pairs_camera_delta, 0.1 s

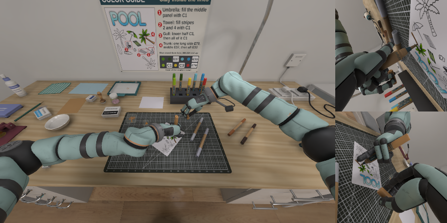R 88 16 503, -29 61 74, -93 2 -38, 7, tips 13 28 105, 20 48 105, 5 47 105. L 30 45 483, 16 -37 92, -99 -11 13, 0, tips 55 -80 66, 19 -39 47, 4 -38 44. Base. Head 0 23. Camera 430, 0 -72 -69

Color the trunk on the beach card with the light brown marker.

R: position x=+0 y=+0 z=+0 grip=-7 thumb thumb_x=+2 thumb_y=+15 thumb_z=-5 index index_x=-1 index_y=-6 index_z=-2 middle middle_x=-1 middle_y=-7 middle_z=-3 | L: position x=-1 y=-1 z=+2 rotation rx=+0.2 ry=+0.0 rz=+0.0 thumb thumb_x=-1 thumb_y=+0 thumb_z=+1 index index_x=+0 index_y=-3 index_z=-2 middle middle_x=+0 middle_y=-5 middle_z=-1 | base forward=+0 left=+0 turn_left=+0.0
